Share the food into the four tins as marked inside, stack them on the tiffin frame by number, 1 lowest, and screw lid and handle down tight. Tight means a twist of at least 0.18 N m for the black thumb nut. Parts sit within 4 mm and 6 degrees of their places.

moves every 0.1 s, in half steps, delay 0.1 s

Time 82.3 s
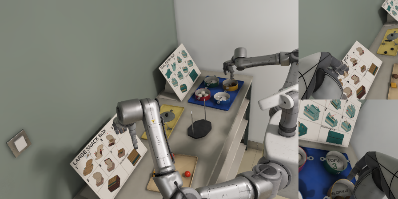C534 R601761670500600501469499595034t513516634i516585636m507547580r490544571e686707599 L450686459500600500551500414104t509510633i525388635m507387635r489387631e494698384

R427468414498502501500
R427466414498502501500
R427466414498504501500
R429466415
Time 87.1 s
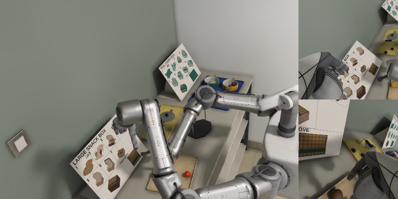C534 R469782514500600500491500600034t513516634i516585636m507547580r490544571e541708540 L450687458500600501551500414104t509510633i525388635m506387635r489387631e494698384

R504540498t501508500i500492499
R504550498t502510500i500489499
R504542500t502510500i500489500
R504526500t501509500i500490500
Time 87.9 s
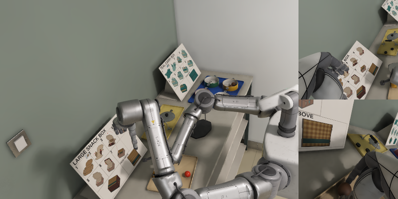C534 R470792514500600500491500600015t515528634i516572635m507547579r490544571e540715540 L450687458500600501551500414104t509510633i525388635m506387635r489387631e494698384

R503474501t500504499i500494499m500500496
R505450507t500505499i500496499m500500497r500500497e504472500
R512430530500504500500t500505499m500500497e515454520
R523426560500506500500t500505499r500501498
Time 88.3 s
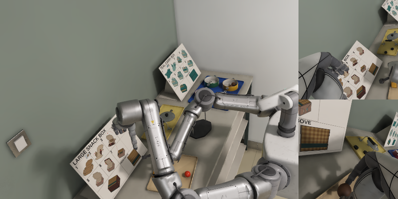C534 R470786515500600500491500600014t515528634i516570635m507547575r490544567e541712541 L450687458500600501551500414104t509510633i525388635m506387635r489387631e494698384

R532442586500508500500t500505499
R536466602500510500500
R539484609499510498500e538482580
R544492610499510498500e538486575
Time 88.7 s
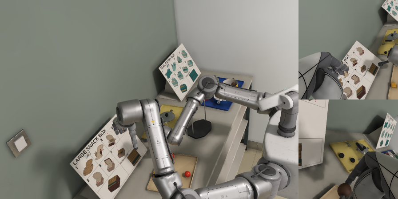C534 R476776533499600500497500600014t515529634i516570635m507547574r490545566e547703555 L450687459500600501551500414104t509510633i525388635m507387635r489387631e494698384

R546494609500510500500e543490575
R548496608500512500500e546494574
R551498606500512500500e547496569
R553498606502512499500e549498566
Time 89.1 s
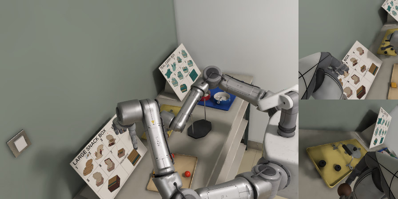C534 R486775559499600500506500600013t515529634i516570635m507547574r490545566e560699575 L450687458500600501551500414104t509510633i525388635m506387635r489387631e494698384

R555498605502512499500e552498563
R556498602500512500500e555498559
R558498602499512498500
R560498601499512498500
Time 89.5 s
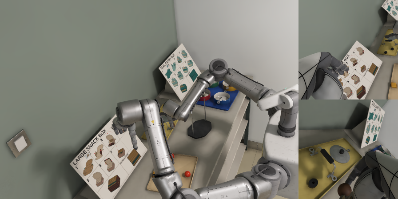C534 R496775578499600500513500599013t515529634i516570635m507547574r490545566e569698586 L450687458500600501551500414104t509510633i525388635m506387635r489387631e494698383

R563498599502512499500
R565498598502512499500e562502545
R567498598500514500500e565498540
R568496595500514500500e566500537
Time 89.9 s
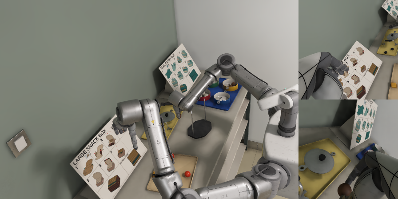C534 R510775601500600500523500597013t515529634i516570635m507547574r490545566e587697599 L450687458500600501551500414104t509510633i525388635m506387635r489387631e494698383

R572496593500512500500e567504537
R574498593500512500500e566506533
R576498592502514499500e566506529
R577498589502514499500e565506525
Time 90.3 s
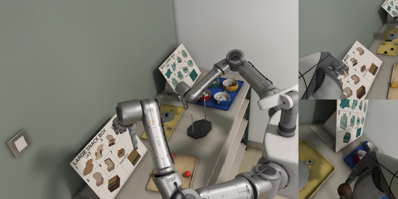C534 R525775621500600500532500595013t515529634i516570635m507547574r490545566e602698607 L450686458500600501551500414104t509510633i525388635m507387635r489387631e494698384

R579498586502512499500e566506522
R581498583500512500500e565508520
R582496583500512500500t500503500e563508517
R584498582500514500500e562508513
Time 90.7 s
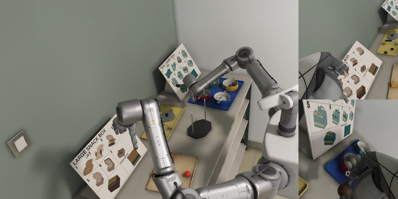C534 R541775639500600499541501591013t515529634i516570635m507547574r490545566e617699611 L450686459500600501551500414104t509510633i525388635m506387635r489387631e494698384

R585498579502514499500e558508510
R585498577502512499500e560508508
R588496576502512499500e559508506
R592496574502512499500e558510504
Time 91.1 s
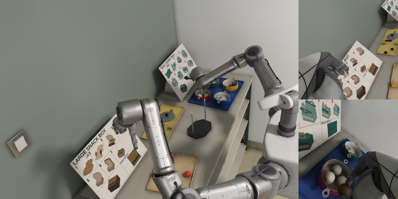C534 R559775656500600500549500587013t515529634i516570635m507547574r490545566e631700613 L450686459500600501551500414104t509510633i525388635m507387635r489387631e494698384

R591496572501512502500e555510503
R592498570500510500500e552510500
R593498567502510499500t500504499i501496499e549506497
R597498566502510499500
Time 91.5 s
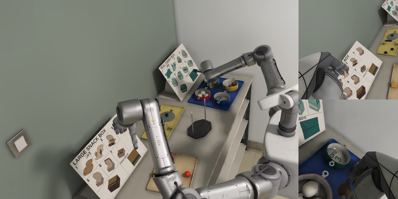C534 R576774669500600499555501584013t515529634i516570635m507547574r490545566e641702613 L450686459500600500551500414104t509510633i525388635m506387635r489387631e494698384

R598496563503512501500
R599500560502512499500
R596506557500510500500
R590512553500508500500
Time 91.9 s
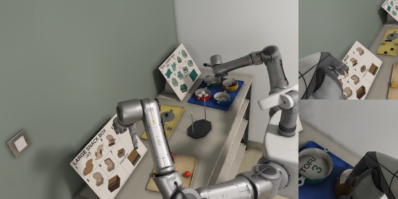C534 R598775684500600499562501578013t515529634i517570635m507547574r490545566e654704612 L450686459500600500551500414104t509510633i525388635m506387635r489387631e494698384

R568520539502506499500
R542522523
R519514509
hold
